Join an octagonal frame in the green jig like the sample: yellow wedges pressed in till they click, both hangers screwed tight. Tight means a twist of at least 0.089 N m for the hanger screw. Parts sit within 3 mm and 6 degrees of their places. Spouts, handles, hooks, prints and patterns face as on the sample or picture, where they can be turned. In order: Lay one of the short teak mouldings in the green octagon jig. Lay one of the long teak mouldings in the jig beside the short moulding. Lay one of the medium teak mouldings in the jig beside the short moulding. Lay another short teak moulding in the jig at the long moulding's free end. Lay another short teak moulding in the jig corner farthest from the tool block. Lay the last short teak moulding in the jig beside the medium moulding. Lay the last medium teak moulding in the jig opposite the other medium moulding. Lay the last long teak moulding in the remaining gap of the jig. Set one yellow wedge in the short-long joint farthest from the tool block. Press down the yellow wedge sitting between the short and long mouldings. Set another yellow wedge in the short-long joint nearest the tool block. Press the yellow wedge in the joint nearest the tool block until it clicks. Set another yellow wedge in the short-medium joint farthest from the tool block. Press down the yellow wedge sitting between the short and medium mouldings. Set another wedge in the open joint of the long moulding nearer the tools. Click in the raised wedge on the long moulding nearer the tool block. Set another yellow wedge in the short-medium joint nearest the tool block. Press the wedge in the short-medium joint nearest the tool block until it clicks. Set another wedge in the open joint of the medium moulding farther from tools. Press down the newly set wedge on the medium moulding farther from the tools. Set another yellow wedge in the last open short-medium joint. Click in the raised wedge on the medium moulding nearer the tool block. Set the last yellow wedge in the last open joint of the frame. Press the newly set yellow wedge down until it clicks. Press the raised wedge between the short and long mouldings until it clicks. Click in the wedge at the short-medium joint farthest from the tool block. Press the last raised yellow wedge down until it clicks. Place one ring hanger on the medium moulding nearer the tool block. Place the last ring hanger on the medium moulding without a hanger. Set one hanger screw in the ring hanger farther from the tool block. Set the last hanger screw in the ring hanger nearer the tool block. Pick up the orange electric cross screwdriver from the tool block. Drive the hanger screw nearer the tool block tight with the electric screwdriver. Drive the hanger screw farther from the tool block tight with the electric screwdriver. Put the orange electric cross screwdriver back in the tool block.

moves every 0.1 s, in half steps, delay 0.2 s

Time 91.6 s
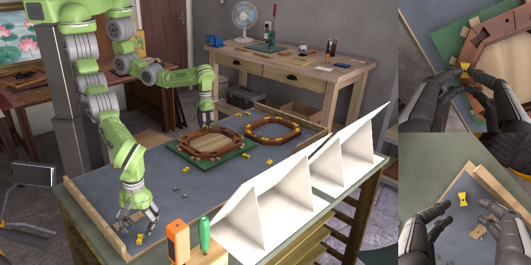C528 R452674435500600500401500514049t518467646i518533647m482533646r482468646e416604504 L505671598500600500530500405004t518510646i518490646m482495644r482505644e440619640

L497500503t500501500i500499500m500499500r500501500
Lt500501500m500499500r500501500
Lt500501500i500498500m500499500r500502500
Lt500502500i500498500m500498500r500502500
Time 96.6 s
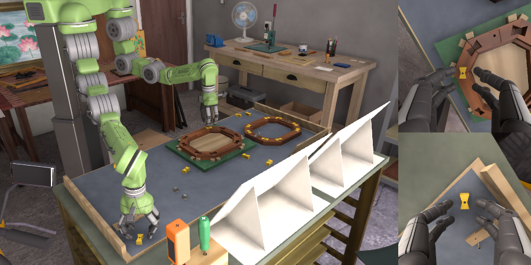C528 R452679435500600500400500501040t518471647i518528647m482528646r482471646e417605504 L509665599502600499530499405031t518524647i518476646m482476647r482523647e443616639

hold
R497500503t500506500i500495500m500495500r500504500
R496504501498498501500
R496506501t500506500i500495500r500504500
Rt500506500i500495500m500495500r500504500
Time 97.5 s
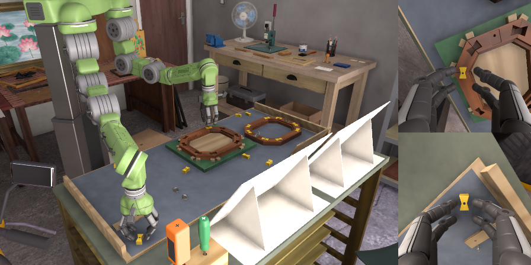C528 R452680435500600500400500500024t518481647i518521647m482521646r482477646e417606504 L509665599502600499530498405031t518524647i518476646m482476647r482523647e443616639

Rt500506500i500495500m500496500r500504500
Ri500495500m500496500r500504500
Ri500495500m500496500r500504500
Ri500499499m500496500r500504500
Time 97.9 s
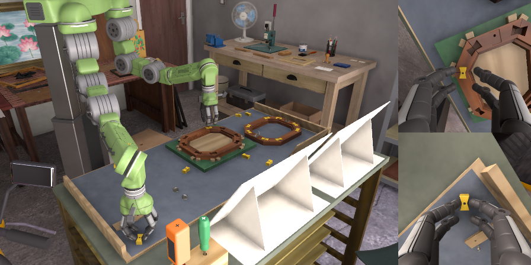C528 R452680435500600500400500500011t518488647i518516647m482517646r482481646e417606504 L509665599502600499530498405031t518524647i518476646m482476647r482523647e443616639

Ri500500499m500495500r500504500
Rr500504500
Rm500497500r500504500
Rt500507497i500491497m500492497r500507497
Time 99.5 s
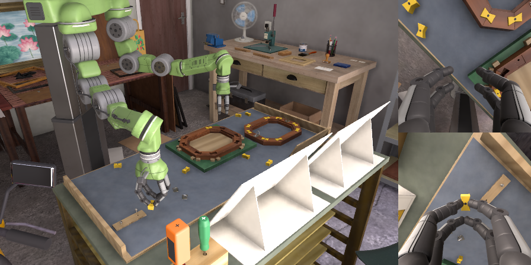C528 R464662455500600499403500523005t518492646i518513646m482504644r482494644e418606517 L529662627500600500496500400041t518529647i518471646m482471647r482528647e453609647

R568500620502540501500t500512494i500482492r500511495 L561518595502534499500
R566500621502540501500t500512495i500483493m500489495r500510496 L548534576502526499500
R568500620502540499500t500511495i500484493m500490495r500509496 L534548557499518498500
R568498620502540499500 L520548534499512498500
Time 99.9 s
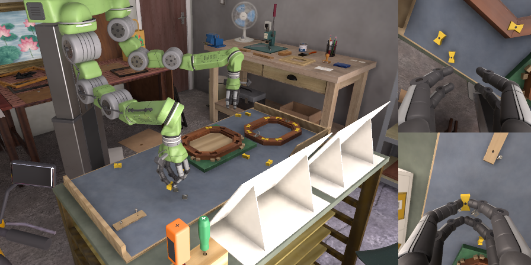C528 R478662479500600499413500549005t518492646i518513646m482505644r482494644e421612530 L543664648499600500470500404041t518529647i518471646m482471647r482528647e465603655

R566498619502538499500t500510495i500485494m500491496r500508496 L509536516
R568498618502538499500m500492496e531502543 L501520504501502498500
R565500617502540499500t500509496i500486495r500507497
R567498616502540499500i500486494m500493496
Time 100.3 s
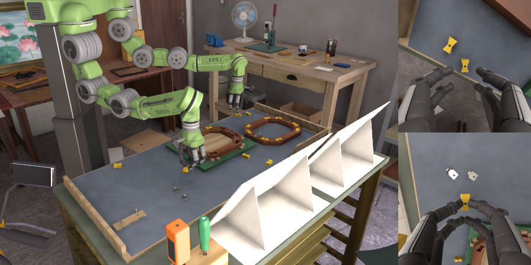C528 R492662503500600499430500571005t518492646i518513646m482505644r482493644e426616540 L547673654499600500463500407041t518529647i518471646m482471647r482528647e470603659

R567498616502540499500
R564498611501536498500
R556498599499532498500
R544502577499526498500i500485494m500492497r500508497
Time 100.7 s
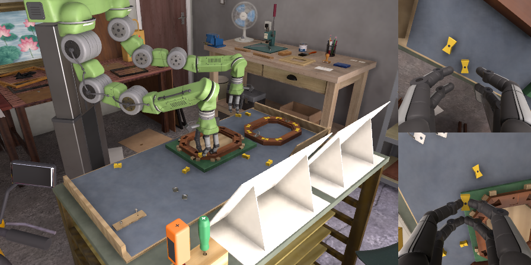C528 R506662527499600500452500588005t518491646i518513646m482505644r482493644e434616549 L547674654500600500463500407041t518529647i518471646m482471647r482528647e470604659

R530508556502520499500m500492496r500508496
R516514535502512499500
R507518517
R499516504501502498500
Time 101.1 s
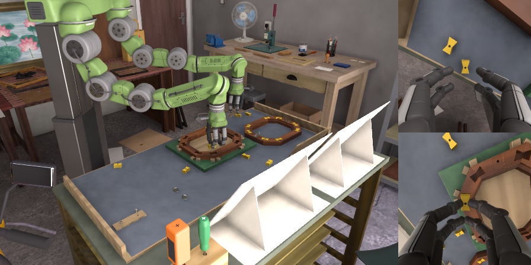C528 R515663542499600500468500595005t518491646i518513646m482505644r482493644e440616555 L547674654500600500463500407041t518529647i518471646m482471647r482528647e470604659

hold
hold
hold
hold
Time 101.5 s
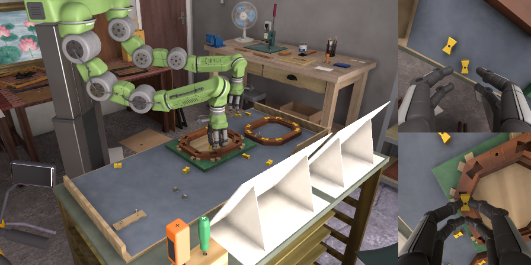C528 R516666543500600500469500595005t518491646i518513646m482505644r482493644e441618556 L547674654500600500463500407041t518529647i518471646m482471647r482528647e470604659

hold
R498498499 L496498499
R497498497
hold
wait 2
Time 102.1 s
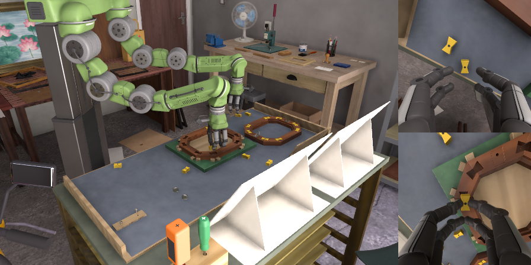C528 R516666543500600500469500595005t518491646i518513646m482505644r482493644e441618556 L547674654500600500463500407041t518529647i518471646m482471647r482528647e469604659

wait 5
R498510499
R498520499
R499518496
R499508496
R499504496
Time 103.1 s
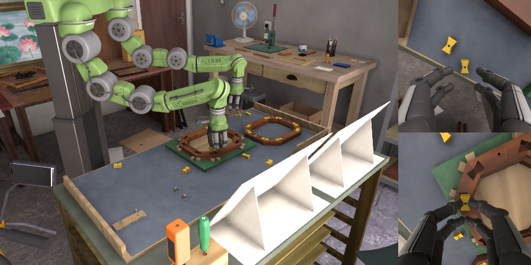C528 R516668543500600501469500595005t518491646i518513646m482505644r482493644e440619556 L547674654500600500463500407041t518529647i518471646m482471647r482528647e469604659

R498504499 L496498499
R498504501
R496506501
hold
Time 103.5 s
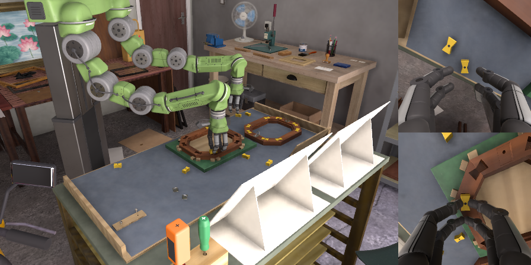C528 R516670542500600500469500595005t518491646i518513646m482505644r482493644e441619555 L547674654500600500463500407041t518529647i518471646m482471647r482528647e469604659

R496504499
hold
hold
R498502501t500507497i500488495m500494497r500506497
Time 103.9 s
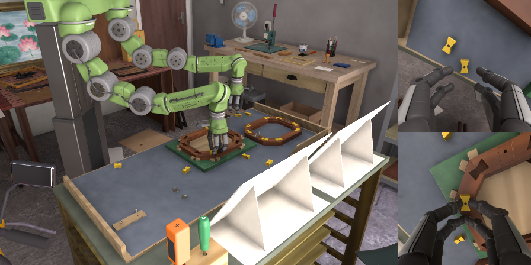C528 R516671542500600500469500595005t518491646i518513646m482505644r482493644e440620555 L547674654500600500463500407041t518529647i518471646m482471647r482528647e469604659

R498504501t500502499i500496498m500498499r500502499
Rt500499500i500501500m500501500r500499500
R498504499500498500500t500498500i500501500m500501500r500499500
Rt500498500i500502500m500502500r500498500
R498502499t500497500i500502500m500502500r500498500
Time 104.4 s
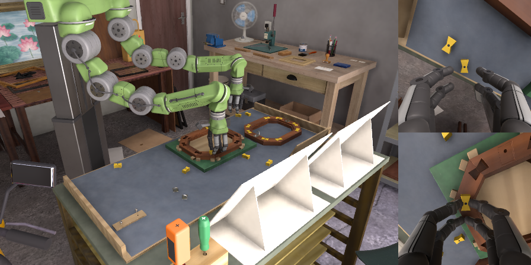C528 R516671542500600500469500595007t518491646i518514646m482506644r482492644e440620555 L547674654500600500463500407041t518529647i518471646m482471647r482528647e469604659

R496494499t500495500i500504500m500504500r500496500
R496488499t500494501i500505501r500498500
R498486501t500494501i500503501m500504501r500498501
Rt500497500i500500501m500504501r500497501
